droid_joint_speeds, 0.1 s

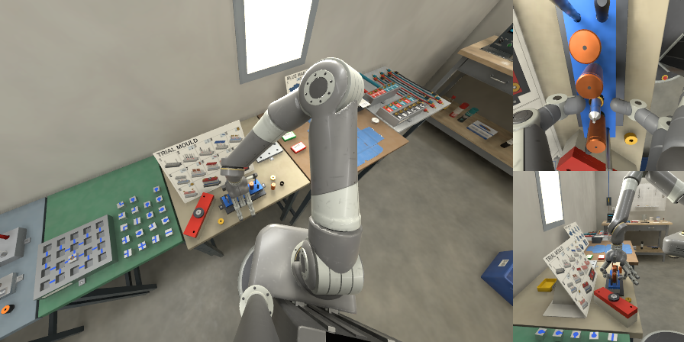R joints -9 45 45 128 -77 39 -116, 335 317 53, 3 2 -100, -84 -53 -4, 34, tips 0 -30 158, 30 123 158, 0 27 160, -30 118 163. Torso joints 865. Base. Camera 7 168 859, 51 9 -85, 17 -99 0

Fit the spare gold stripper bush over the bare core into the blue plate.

[0.10, -0.10, 0.12, 0.03, 0.14, 0.07, -0.15, 0.78, 0.000, 0.000, 0.000, 0.000, 0.000, 0.000, 0.000, 0.000, 0.000, 0.000, 0.000, 0.000, 0.000, 0.000, 0.000, 0.00]
